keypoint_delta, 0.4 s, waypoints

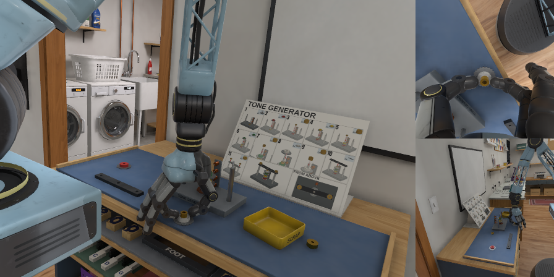R -24 389 690, 0 100 0, -93 0 -37, 22, tips 0 -24 158, 30 94 176, 0 21 160, -30 98 176. Camera 411, 2 26 97, 100 -9 0

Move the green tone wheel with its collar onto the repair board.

R500500500511500504489500496t500495500i500527484m500506500r500523484
